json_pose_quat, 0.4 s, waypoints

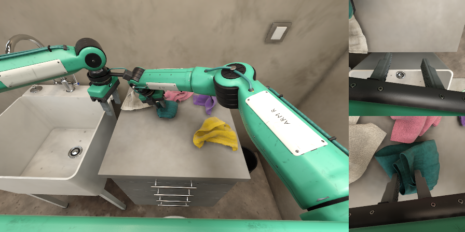R 678 83 918, 18 -35 -92, -13 -93 33, 29. L 538 246 1051, 0 0 -100, -98 19 0, 56. Base. Camera 135 4 1460, 66 1 -75, 2 -100 0
{"right": {"position": [0.678, 0.083, 0.918], "rotation": [0.175, 0.978, -0.049, 0.101], "gripper": 0.029}, "left": {"position": [0.538, 0.246, 1.051], "rotation": [0.002, 0.637, -0.771, 0.000], "gripper": 0.056}, "base": [0.000, 0.000, 0.000]}

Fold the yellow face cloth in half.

{"right": {"position": [0.672, 0.085, 0.952], "rotation": [0.121, 0.988, -0.051, 0.075]}, "left": {"position": [0.538, 0.246, 1.052], "rotation": [0.002, 0.635, -0.772, -0.001]}}
